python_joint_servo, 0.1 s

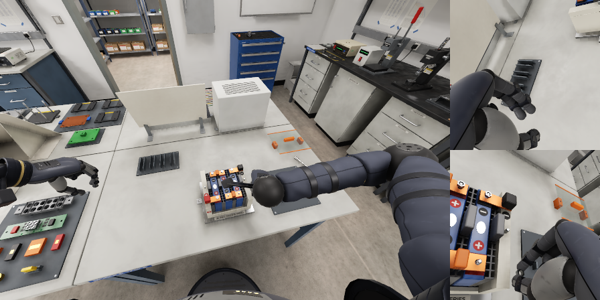R joints 74 40 -104 133 30 -95 112, 410 -126 135, -1 -1 -100, 97 -24 0, 0, tips 15 36 124, 16 56 125, 6 44 64, -9 41 57, -22 41 52. L joints 110 104 -112 121 97 -56 -21, 392 400 242, -1 0 -100, -82 57 1, 19, tips 15 -30 124, 24 -64 125, 7 -64 125, -10 -40 66, -22 -39 60. Torso joints 865. Base. Camera 129 -3 675, 67 -4 -74, -5 -100 0
right.servo_j([1.292, 0.691, -1.821, 2.320, 0.521, -1.660, 1.949])
right.gripper.move(0.000)
right.move_thumb(0.015, 0.036, 0.124)
right.move_index(0.016, 0.056, 0.125)
right.move_middle(0.006, 0.044, 0.064)
right.move_ring(-0.009, 0.041, 0.057)
right.move_little(-0.022, 0.041, 0.052)
left.servo_j([1.923, 1.811, -1.953, 2.113, 1.695, -0.971, -0.359])
left.gripper.move(0.019)
left.move_thumb(0.015, -0.030, 0.124)
left.move_index(0.024, -0.064, 0.125)
left.move_middle(0.007, -0.064, 0.125)
left.move_ring(-0.010, -0.040, 0.066)
left.move_little(-0.022, -0.039, 0.060)
torso.move(0.865)
base.move(0.000, 0.000, 0.000)

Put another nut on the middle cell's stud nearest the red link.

right.servo_j([1.287, 0.599, -1.787, 2.297, 0.552, -1.711, 1.956])
right.move_thumb(0.016, 0.047, 0.121)
right.move_index(0.018, 0.045, 0.122)
right.move_middle(0.006, 0.045, 0.063)
right.move_ring(-0.010, 0.042, 0.057)
right.move_little(-0.021, 0.041, 0.052)
left.servo_j([1.923, 1.811, -1.953, 2.114, 1.695, -0.971, -0.358])
left.move_middle(0.007, -0.063, 0.125)
left.move_little(-0.021, -0.039, 0.060)
